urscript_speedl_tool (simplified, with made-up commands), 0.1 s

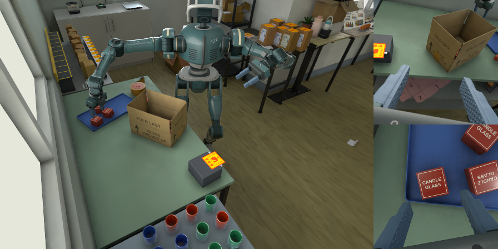R -494 777 979, -24 97 11, 39 -1 92, 66. L 281 553 953, -82 49 -28, -33 -1 95, 70. Base. Camera 880, 1 66 75, 100 -1 0

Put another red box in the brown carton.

right: speedl(in_tool([0.010, -0.009, 0.019, 0.00, 0.00, 0.00]), a=5)
right: rq_move(102)
left: speedl(in_tool([0.000, 0.000, 0.000, 0.00, 0.00, 0.00]), a=5)
left: rq_move(94)
set_base([0.000, 0.000, 0.00])
